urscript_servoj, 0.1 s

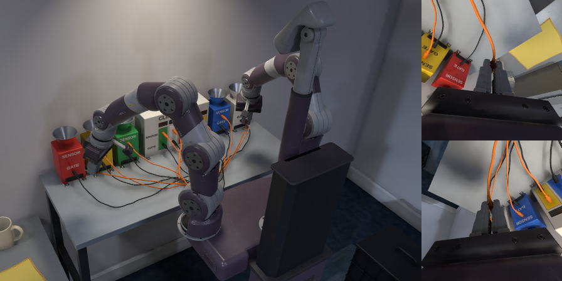R joints 3 -7 26 111 -17 37 46, 410 -245 990, 24 -19 -95, 59 80 -1, 9. L joints 28 1 19 108 -4 34 13, 398 382 990, 23 18 -96, -62 79 0, 9. Torso joints 629. Base. Camera -717 739 1907, 67 -48 -57, -55 -83 7
servoj([0.0495, -0.1163, 0.4454, 1.9318, -0.2911, 0.6498, 0.7970]) # right
rq_move(229) # right
servoj([0.4961, 0.0214, 0.3372, 1.8914, -0.0781, 0.5998, 0.2257]) # left
rq_move(229) # left
set_torso([0.629])
set_base([0.000, 0.000, 0.0000])

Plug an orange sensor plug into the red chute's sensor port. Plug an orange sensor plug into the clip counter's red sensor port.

servoj([-0.0413, -0.0873, 0.4381, 1.9094, -0.2372, 0.6312, 0.6865]) # right
rq_move(254) # right
servoj([0.5468, 0.0958, 0.3214, 1.8147, 0.0322, 0.6151, -0.0725]) # left
rq_move(255) # left
set_base([0.000, 0.000, -0.0002])
